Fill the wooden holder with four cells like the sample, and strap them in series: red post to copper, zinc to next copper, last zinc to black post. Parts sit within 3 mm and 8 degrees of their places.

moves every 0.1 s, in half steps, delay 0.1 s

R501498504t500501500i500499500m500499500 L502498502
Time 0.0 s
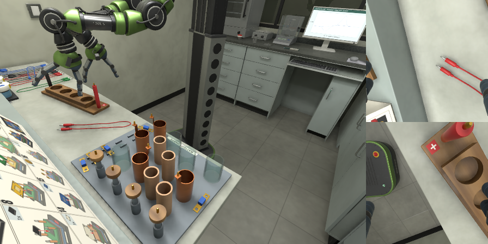C534 R401589465500600500413500450126t500425646i512574647m488574647e429510528 L381582414458588476576548544126t500575645i512426647m488426647e466519463

Rt500509500i500491500m500491500 L509494493500498502500
R501496504500502502500t500512500i500488500m500488500 L521488481497494504500
Rt500511500i500489500m500489500 L526486476
Rt500510499i500490499m500490499 L521488483497494504500
Rt500511500i500489500m500489500
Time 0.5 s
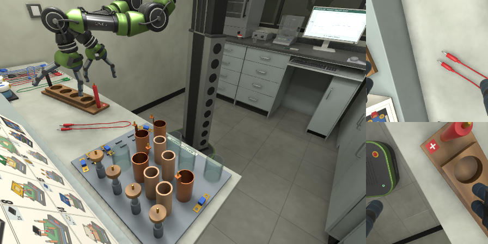C534 R401589465499600500413500451107t500437646i512561647m488561647e430510529 L384580411458587475574549545126t500575645i512426647m488426647e468520463

R502498502t500511500i500489500m500489500
Rt500512500i500488500m500488500
Rt500511500i500489500m500489500
Rt500500499i500500499m500500499
Rt500509500i500493500m500493500
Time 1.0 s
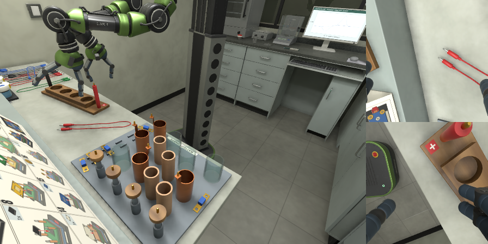C534 R401589465499600500413500451074t500454646i512545647m488545647e430510528 L384580410457587474574550546126t500575645i512426647m488426647e469521462

Rt500504500i500496500m500496500
Rt500509500i500493500m500493500 L503498505
Rt500501500i500499500m500499500 L503496507
Ri500499500m500499500
hold
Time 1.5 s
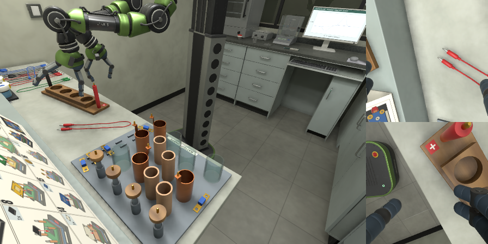C534 R401589465499600500413499451065t500459646i512541647m488541647e430510528 L385580410457587474574550546126t500575645i512426647m488426647e470521463

hold
R501496506502502500500 L509510508501502496500
R501496508502504498500 L514522510501502492500
L514522510501502492500
R501496506 L509514508
hold
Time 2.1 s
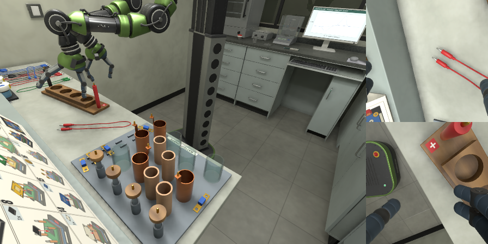C534 R401588466500600501412501453065t500458646i512540647m488540647e429510528 L386583412460588475576547545126t500575645i512426647m488426647e470521463

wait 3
R501498504
R500498500497502504500 L509494497
R495496493492506509500 L521488485497496504500
R494496489492510511500 L539480460495490505500
R493494493496512512500 L560474431492482511500
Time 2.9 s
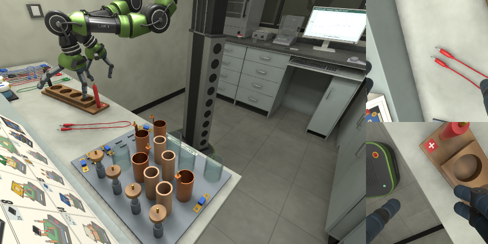C534 R400588465498600500411498454065t500458646i512540647m488540647e430511530 L388582410460588474575548546126t500575645i512426647m488426647e472523463

R496494499500514510500 L576466405490478513500
R497492506504514511500 L593466392490474514500
R497492508506516511500 L601462389490472514500
R496490510506516511500 L611462395488470512500
R496490510506518511500 L618460402488470512500
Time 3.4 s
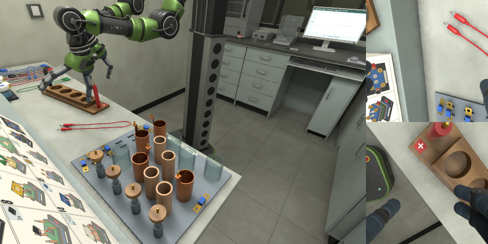C534 R399587464491600501408492462065t500458646i512540647m488540647e431513530 L402577393458583464564556553126t500575645i512426647m488426647e480527460

R497490508506518513500 L622462409486470512500
R495490505504520513500 L629462416486472512500
R494490501504520515500 L634462423486472510500
R494490499502522514500 L639462432486470510500
R494490499502524514500 L642464440487470508500
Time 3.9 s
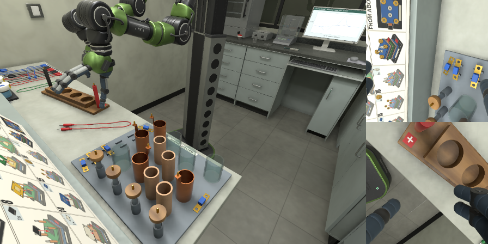C534 R398586465483598506405485473065t500458646i512540647m488540647e433515531 L426569374459576449548565559126t500575645i512426647m488426647e493532459

R494490499500524514500 L646464449487470508500
R494488499500526514500 L649466458487470506500
R496486501499528516500 L652468466487470506500
R498486502499530516500 L654470477487470504500
R498484500497532516500 L656472487487470504500
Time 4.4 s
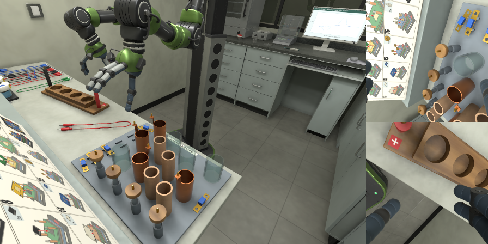C534 R396584464474596511404475492065t500458646i512540647m488540647e435517533 L458562362468568434530573561126t500575645i512426647m488426647e507537463

R500482500497532516500 L658476498489468504500
R502482498497536516500 L659480508489468502500
R504480501495538515500 L657484518492468501500
R506476499493542515500 L655494530494468501500
R508474499493546515500 L651504541496468499500
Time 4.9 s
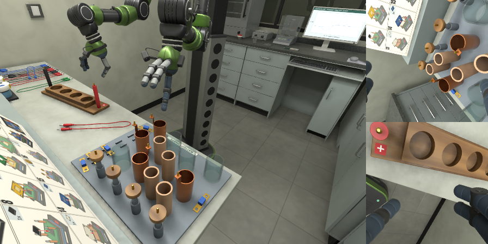C534 R396581464468593516407465512065t500458646i512540647m488540647e437519534 L486558361480563425517578561126t500575645i512426647m488426647e515540470

R514472500491552515500 L645520556500470500500
R518470499490558514500 L635536569506470499500
R525468498486562514500 L619556580512474498500
R531466497484564512500 L597578587519476497500
R533468495483564507500 L570596591525482498500
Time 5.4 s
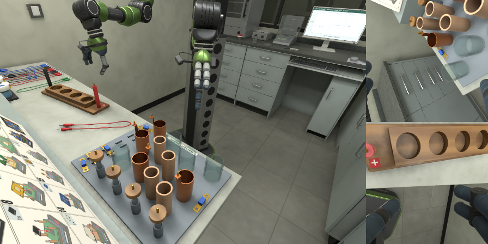C534 R399575463466591524424458550065t500458646i512540647m488540647e442523537 L517565372497565424504576565126t500575645i512426647m488426647e521543487

R535468496481560503500 L546612593529488499500
R537470494480556501500 L523620593533494499500
R537470494480552499500 L507626594535498500500
R535472494482548497500 L495626594536502500500
R534474493482544497500 L484626595538504500500
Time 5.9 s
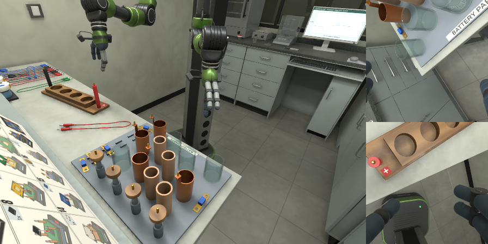C534 R406569461474593524451465580065t500458646i512540647m488540647e446527541 L524588390502579439500561579126t500575645i512426647m488426647e521544497

R534476493483540495500 L478624598538506500500
R534478493483536495500 L474620599538508500500
R532478493483534493500 L473616603536510500500
R530478493483532493500 L472612607536510500500
R530478493483530491500 L474608611537512498500
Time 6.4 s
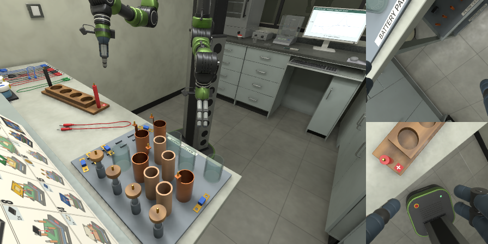C534 R412565459482596520472476593065t500458646i512540647m488540647e448529543 L520610408500591459503541591126t500575645i512426647m488426647e522543501

R530478493483528491500 L475606615539512498500
R530476493485528491500 L478600620539514496500
R530478493485526491500 L482596625539514496500
R528478492486526490500 L485588629539516496500
R528478492486524490500 L488584634539516496500
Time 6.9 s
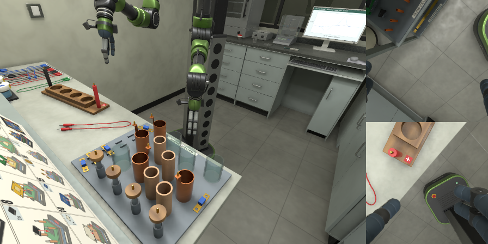C534 R418561457491599512490487599065t500458646i512540647m488540647e450530545 L515632431500599483512517598126t500575645i512426647m488426647e523543503

R526478492486522490500 L493574631537516494500
R523478494485520491500 L500564624534516493500
R519482495487516492500 L503550606527514494500
R515486496491512494500 L505536582521510495500
L505522556514506498500
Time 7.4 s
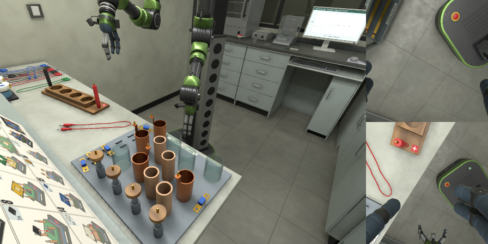C534 R423557455498600503505497600065t500458646i512540647m488540647e452532547 L514647456503600508523492597126t500575645i512426647m488426647e524543504

R506494501 L503510531
R504496503498502500500
R502498502
hold
hold
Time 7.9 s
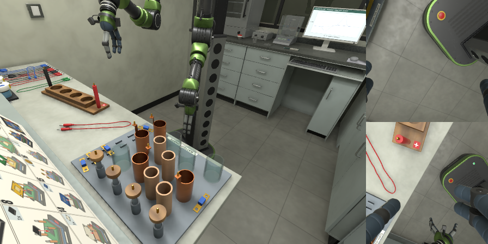C534 R424556454500600500508500600065t500458646i512540647m488540647e452532548 L515649463505599514525485596126t500575645i512426647m488426647e524543504

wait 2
R501498504 L500500502
R501496506 L500500500
hold
L500500500
R501498504
hold
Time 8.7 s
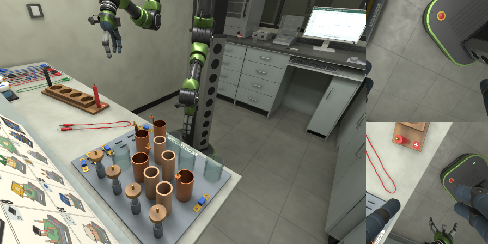C534 R424556455500600500508500600065t500458646i512540647m488540647e452532548 L515650463505599514525485596126t500575645i512426647m488426647e524543504

hold
R502502502 L500502502
R502516502e498516498 L500516502e500518498
R502534502e498534498 L500534502e500536498
R501554504e500552500 L502554502e499552496
R500564502e500558502 L502564502e497558491
R500564502e500558502 L502564502e499558492
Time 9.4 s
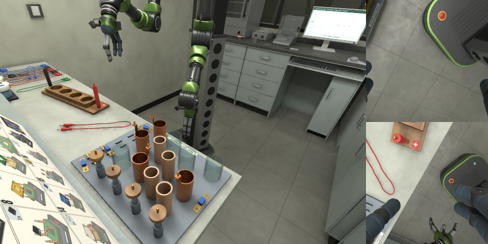C534 R424561455500600500508500600065t500458646i512540647m488540647e452539548 L515656463505599514525485596126t500575645i512426647m488426647e524549503

R500560502e500556500 L500560502e499556494
R501552504e498554498 L500552502e500556498
R501540504e499552496 L500540502e503554509
Le503538509
hold
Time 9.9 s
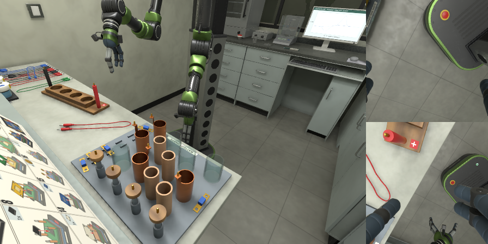C534 R424572455500600500508500600065t500458646i512540647m488540647e452548548 L515666463505599514525485596126t500575645i512426647m488426647e524558503

hold
hold
hold
B502503504
B506509514
B512517527
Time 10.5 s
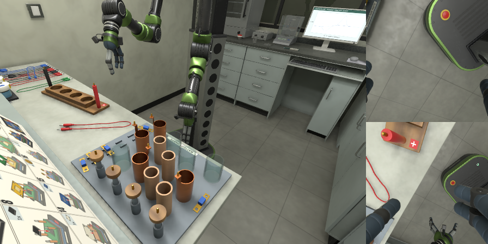C534 R424573454500600500508500600065t500458646i512540647m488540647e452550547 L515667463505599514525485596126t500575645i512426647m488426647e524561504

B518526540
B523534551
B527541561
B530547569
B532551575
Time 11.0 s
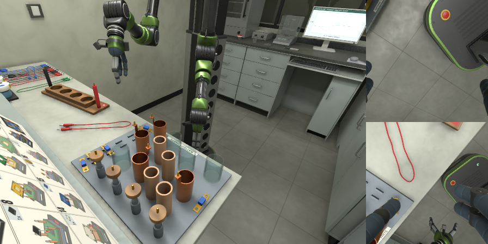C534 R442573421500600500490500600065t500458646i512540647m488540647e454550513 L529667445502599514508486599126t500575645i512426647m488426647e533561484

B533553579
L504500503 B533554581
L502500502500500500500 B533554581
B532552578
B531548572
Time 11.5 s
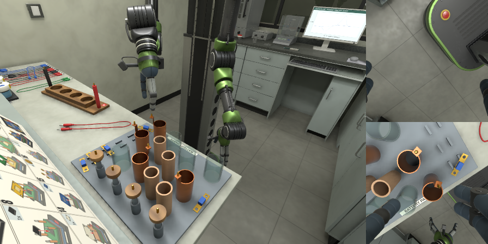C534 R483573374500600500463500593065t500458646i512540647m488540647e468550466 L560667422498599515480485597126t500575645i512426647m488426647e553561461

L499498504 B528543565
B524537556
B519530545
B515521533
B509512520
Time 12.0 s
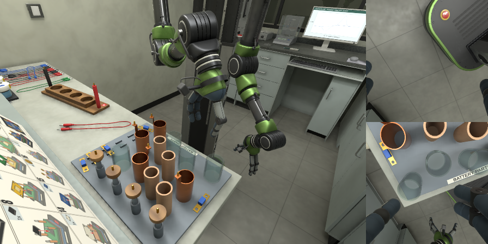C534 R520573349500600500444499583065t500458646i512540647m488540647e485550438 L586668411495599514460485591126t500575645i512426647m488426647e568561449

hold
hold
hold
hold
hold
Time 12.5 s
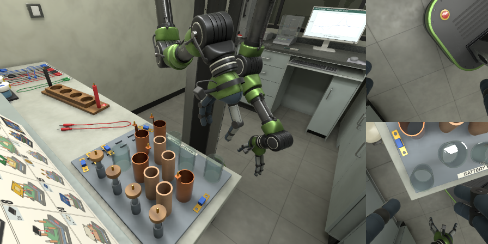C534 R524573347500600500443500582065t500458646i512540647m488540647e486550437 L588667411495599514458485590126t500575645i512426647m488426647e569561449

hold
hold
hold
hold
hold
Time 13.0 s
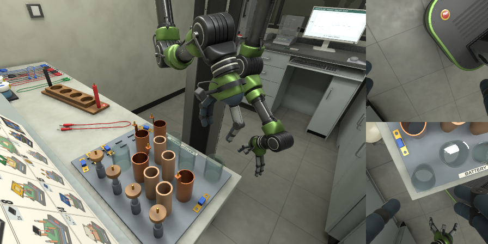C534 R524573347500600500442500582065t500458646i512540647m488540647e486550436 L589667411495599514458485590126t500575645i512426647m488426647e570561448

hold
hold
R504514499
R511532496
R515562494
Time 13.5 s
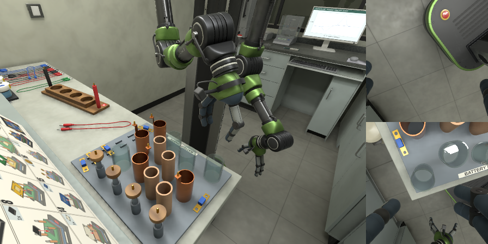C534 R524574346500600500443500582065t500458646i512540647m488540647e486550436 L588667411495599514458485590126t500575645i512426647m488426647e570561448

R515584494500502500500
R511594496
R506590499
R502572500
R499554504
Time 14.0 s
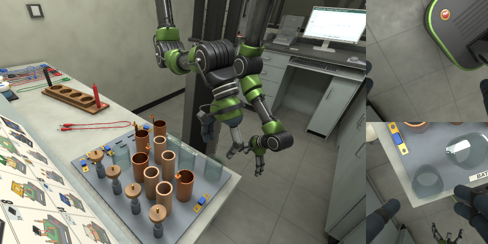C534 R527589345500600501443499582065t500458646i512540647m488540647e486551438 L588667411495599514458485590126t500575645i512426647m488426647e570561448

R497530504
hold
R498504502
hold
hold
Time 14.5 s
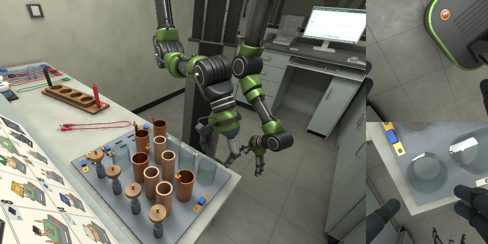C534 R527596345500600500443500582065t500458646i512540647m488540647e486551439 L588667411495599514458485590126t500575645i512426647m488426647e570561448

hold
hold
R498482502498494500500
R498470502498486500500
R492464499500462500500
R487470496500438500500
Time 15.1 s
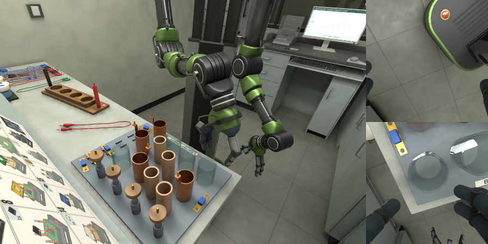C534 R527593345500600500440500580065t500458646i512540647m488540647e486551439 L588667411495599514458485590126t500575645i512426647m488426647e570561448

R481480491500416500500
R479490491500402500500
R478494488500394498500
R478498488500392498500
R481504491500400498500
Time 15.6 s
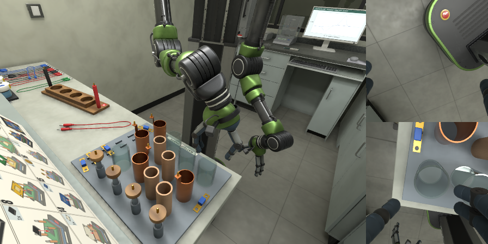C534 R523591343499600500405499533065t500458646i512540647m488540647e484548432 L588667411495599514458485590126t500575645i512426647m488426647e570561448

R483514491500414498500
R488524496500438498500
R492528499500462500500
R496522501
R498512502
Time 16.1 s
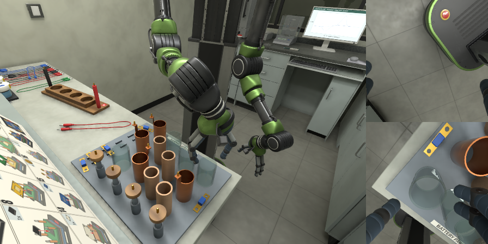C534 R521594341500600500401500485065t500458646i512540647m488540647e483542423 L588667411495599514458485590126t500575645i512426647m488426647e570561448

R500504502498498500500
R500500502
hold
hold
R500516502
R499532504t500504500i500496500m500496500
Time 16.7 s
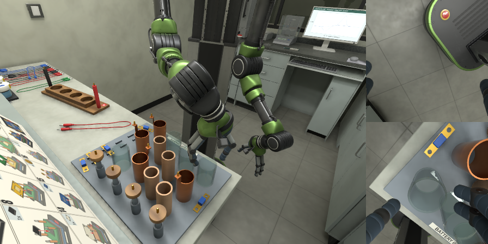C534 R521596341500600500401500483065t500458646i512540647m488540647e484542423 L588667411495599514458485590126t500575645i512426647m488426647e570561448

R499542504t500505500i500495500m500495500
R499540504t500505500i500495500m500495500
R500528502t500505500i500495500m500495500
Rt500505500i500495500m500495500
Rt500505500i500495500m500495500
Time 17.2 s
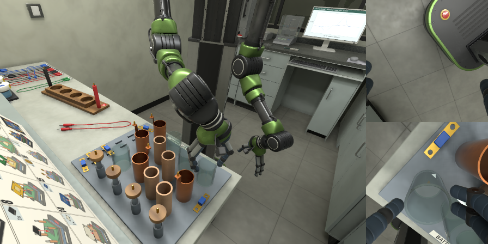C534 R521603341500600500401500483054t500464646i512535647m488535647e484542423 L588667411495599514458485590126t500575645i512426647m488426647e570561448

Rt500501500i500495500m500499500
Rt500503500i500498500m500498500
Rt500508498i500495499m500494499
R499490504t500513497i500492498m500490498
R499474504t500514497i500490498m500489498
R500442502t500514497i500489498m500488498
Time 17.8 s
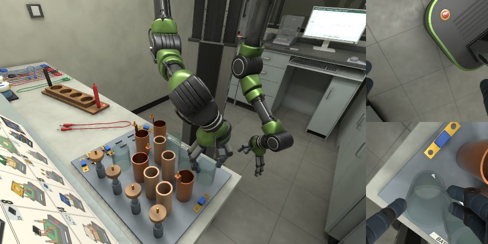C534 R521602341500600500401500483049t500467645i512532647m488533647e484542423 L588667411495599514458485590126t500575645i512426647m488426647e570561448

R500408502
R495380505500502500500
R488366512500504498500
R469370525496510497500
R446384544494520497500
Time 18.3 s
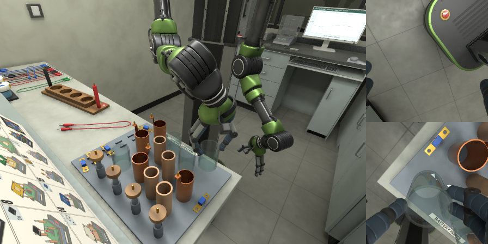C534 R520581342501600499401501485048t500467645i512532647m488533647e483542423 L588667411495599514458485590126t500575645i512426647m488426647e570561448

R421408564492528497500
R402434581492536497500
R392458592492540497500
R385476595492544497500
R383486596494544497500
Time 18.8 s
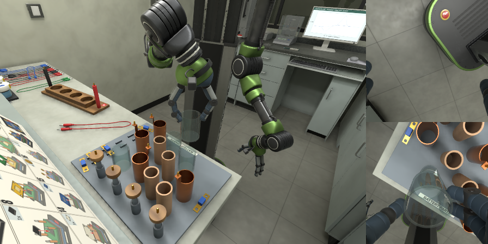C534 R504568355502600493400503505048t500467645i512532647m488533647e477550434 L588667411495599514458485590126t500575645i512426647m488426647e570561448

R383492596494546497500
R383494596494544497500
R382494598494546499500
R382494598494544499500
R383494596494546499500
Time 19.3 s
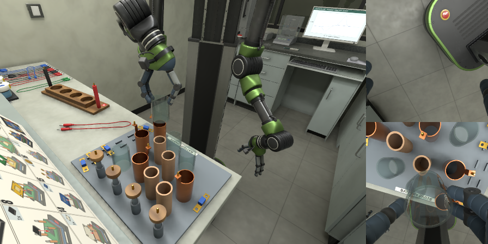C534 R478566375501599487408506538048t500467645i512532647m488533647e469560461 L588667411495599514458485590126t500575645i512426647m488426647e570561448

R383496596494544499500
R383496594496544499500
R383496594496544501500
R383494594498546502500
R383494596497546504500
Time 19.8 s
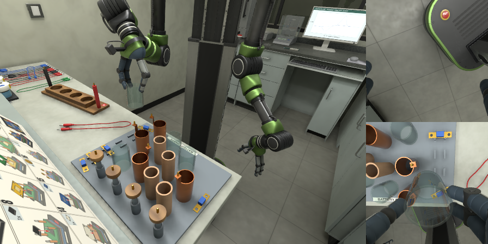C534 R455565394498599484423509563048t500467645i512532647m488533647e471561479 L588667411495599514458485590126t500575645i512426647m488426647e570561448

R383494596499546504500
R385496597499546504500
R383496594501546504500
R383496594501544504500
R383496594504544503500
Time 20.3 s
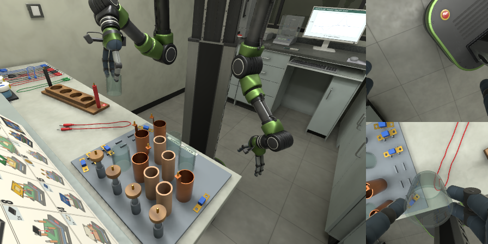C534 R432564412492598484446509584048t500467645i512532647m488533647e477561485 L588667411495599514458485590126t500575645i512426647m488426647e570561448

R381496594504546503500
R381494594504546501500
R381494594506546501500
R381496594506544499500
R379498594507544497500
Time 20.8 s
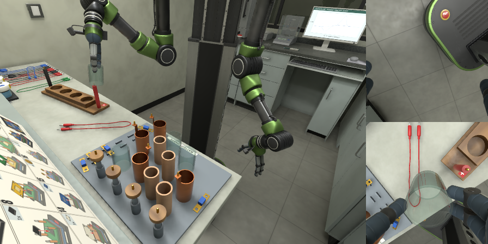C534 R410563431488599490474507596048t500467645i512532647m488533647e475561480 L588667411495599514458485590126t500575645i512426647m488426647e570561448

R379502594507546493500
R381516592508544489500
R388534587510542486500
R407560572509534483500
R435586550509524485500
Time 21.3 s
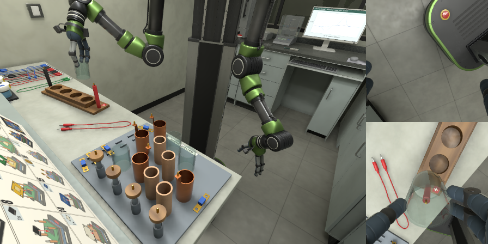C534 R388567448495600498503503600048t500467645i512532647m488533647e462561477 L588667411495599514458485590126t500575645i512426647m488426647e570561448

R463606528506514489500
R484614514
R495604505
R500582502
R502554502
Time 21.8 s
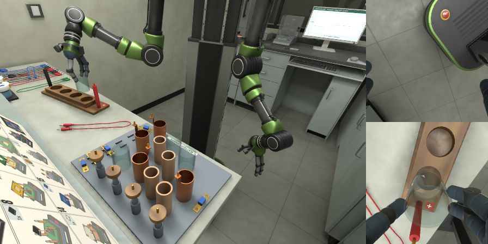C534 R383586452500600500510500600048t500467645i512532647m488533647e464561478 L588667411495599514458485590126t500575645i512426647m488426647e570561448

R502528500
R502512500500500500500
hold
hold
hold
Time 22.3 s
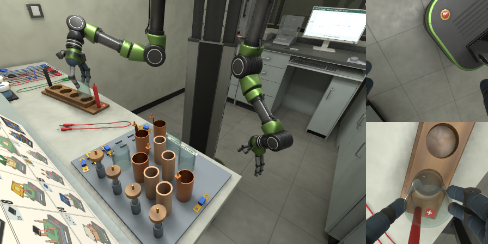C534 R383591452500600500510500600048t500467645i512532647m488533647e467561478 L588667411495599514458485590126t500575645i512426647m488426647e570561448

hold
hold
hold
R504496501
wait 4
R502508502502500498500
R504518503
R504526503
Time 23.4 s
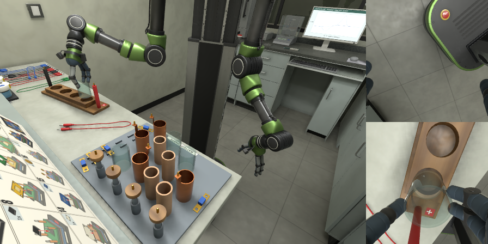C534 R383592452500600501510499600048t500467645i512532647m488533647e467561478 L588667411495599514458485590126t500575645i512426647m488426647e570561448

R504530503
R502532502
R502534502
R500530502
R502526502
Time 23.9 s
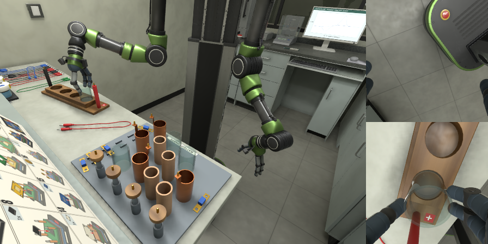C534 R384599452501600501509498600048t500467645i512532647m488533647e469561478 L588667411495599514458485590126t500575645i512426647m488426647e570561448

R502516502
hold
R502502500
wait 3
Rt500510498i500492498m500491498
R502502502t500503500i500497500m500497500
Rt500499500i500501500m500501500
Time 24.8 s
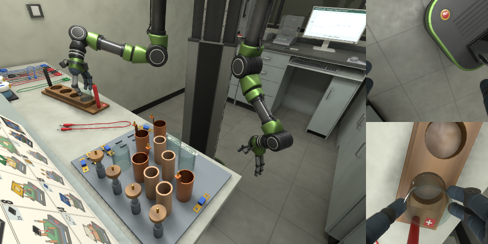C534 R383601452501600501510499600050t500466645i512533647m488534647e469561478 L588667411495599514458485590126t500575645i512426647m488426647e570561448

Rt500498500i500502500m500502500
Rt500497500i500503500m500503500
Rt500496500i500504500m500504500
Rt500493500i500507500m500506500
R500498500i500505500
Rt500497500m500503500
Rt500499500
